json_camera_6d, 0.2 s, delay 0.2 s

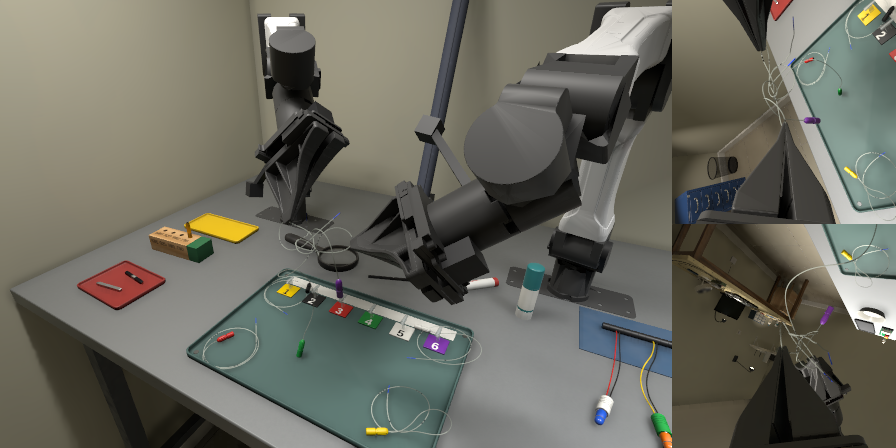R -59 -11 468, 18 80 -57, 71 30 64, 1. L 25 18 413, -78 46 42, 62 56 55, 0. Camera 422, -1 -89 -46
{"right": {"position": [-0.059, -0.011, 0.468], "rotation": [-0.685, 0.518, 0.512, 0.706, 0.297, 0.644], "gripper": 0.001}, "left": {"position": [0.025, 0.018, 0.413], "rotation": [-0.016, -0.691, 0.723, 0.621, 0.560, 0.549], "gripper": 0.000}}

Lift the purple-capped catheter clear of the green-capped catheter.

{"right": {"position": [-0.062, -0.012, 0.472], "rotation": [-0.591, 0.539, 0.600, 0.791, 0.241, 0.563], "gripper": 0.000}, "left": {"position": [0.028, 0.022, 0.410], "rotation": [0.032, -0.612, 0.790, 0.597, 0.646, 0.476], "gripper": 0.000}}
